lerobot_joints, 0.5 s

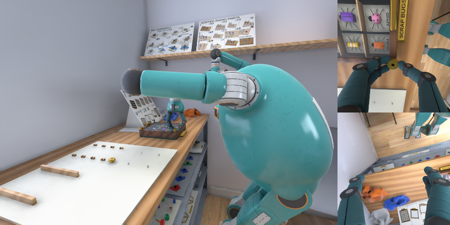R joints 143 116 -84 129 124 -110 -42, 291 -359 245, 0 0 -100, 0 100 0, 126, tips 0 -75 146, 12 74 147, -12 74 147. L joints 108 55 -73 126 -85 89 -75, 371 78 62, 2 1 -100, -98 -17 -2, 16, tips 0 17 145, 12 -16 146, -12 -16 146. Torso joints 415. Base. Camera -43 822 299, 51 -84 -17, -86 -52 -3
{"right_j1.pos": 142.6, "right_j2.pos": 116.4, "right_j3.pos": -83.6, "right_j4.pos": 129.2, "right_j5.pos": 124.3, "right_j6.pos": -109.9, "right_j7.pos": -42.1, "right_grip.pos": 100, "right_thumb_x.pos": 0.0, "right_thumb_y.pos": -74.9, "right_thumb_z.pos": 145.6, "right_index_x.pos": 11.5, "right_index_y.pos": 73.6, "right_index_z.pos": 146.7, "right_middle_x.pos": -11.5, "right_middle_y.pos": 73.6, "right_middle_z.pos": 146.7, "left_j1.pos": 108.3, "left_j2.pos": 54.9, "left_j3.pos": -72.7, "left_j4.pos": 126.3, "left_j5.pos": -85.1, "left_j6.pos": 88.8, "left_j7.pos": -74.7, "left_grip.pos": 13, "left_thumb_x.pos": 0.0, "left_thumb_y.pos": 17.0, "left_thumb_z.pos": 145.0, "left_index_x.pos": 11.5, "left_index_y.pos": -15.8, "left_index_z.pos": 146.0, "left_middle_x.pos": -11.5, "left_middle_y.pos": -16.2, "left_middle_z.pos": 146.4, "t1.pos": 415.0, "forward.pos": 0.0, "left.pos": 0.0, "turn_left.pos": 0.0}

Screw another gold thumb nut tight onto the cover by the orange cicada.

{"right_j1.pos": 142.7, "right_j2.pos": 116.3, "right_j3.pos": -83.5, "right_j4.pos": 129.2, "right_j5.pos": 124.3, "right_j6.pos": -109.9, "right_j7.pos": -42.0, "right_grip.pos": 100, "right_thumb_x.pos": 0.0, "right_thumb_y.pos": -74.9, "right_thumb_z.pos": 145.6, "right_index_x.pos": 11.5, "right_index_y.pos": 73.6, "right_index_z.pos": 146.8, "right_middle_x.pos": -11.5, "right_middle_y.pos": 73.6, "right_middle_z.pos": 146.8, "left_j1.pos": 106.2, "left_j2.pos": 56.1, "left_j3.pos": -70.7, "left_j4.pos": 127.2, "left_j5.pos": -86.0, "left_j6.pos": 88.9, "left_j7.pos": -136.0, "left_grip.pos": 1, "left_thumb_x.pos": 0.0, "left_thumb_y.pos": 3.0, "left_thumb_z.pos": 138.9, "left_index_x.pos": 11.5, "left_index_y.pos": -5.9, "left_index_z.pos": 142.7, "left_middle_x.pos": -11.5, "left_middle_y.pos": -5.6, "left_middle_z.pos": 142.1, "t1.pos": 414.9, "forward.pos": -0.1, "left.pos": 0.1, "turn_left.pos": 0.0}
